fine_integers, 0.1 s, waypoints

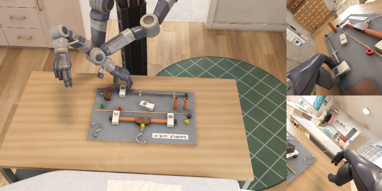R 396 -500 203, 38 -6 -92, 91 -16 38, 34, tips 15 22 124, 23 71 126, 6 71 126, -10 40 66, -22 39 59. L 361 -234 27, 3 1 -100, -42 -91 -2, 24, tips 15 -27 124, 24 -66 125, 7 -66 125, -10 -42 56, -22 -41 51. Base. Camera 1444 -514 1266, -61 22 -76, 34 94 0
39616,-50002,20341,21625,18121,3603,3351,1512,2242,12428,2349,7114,12564,593,7071,12562,-991,4028,6605,-2173,3944,5945,36075,-23428,2744,-30491,6700,-360,2381,1536,-2704,12390,2353,-6568,12521,685,-6602,12500,-984,-4218,5613,-2179,-4147,5070,0,0,0

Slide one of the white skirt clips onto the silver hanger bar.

39700,-49966,20333,21658,18103,3660,3303,1476,2273,12466,2344,7130,12589,591,7090,12568,-992,4028,6612,-2154,3946,5954,36390,-22962,2668,-30510,6708,-145,911,1746,-5036,11662,2256,-5475,12141,612,-5424,12067,-1039,-4100,5713,-2122,-4103,5154,-7,17,10
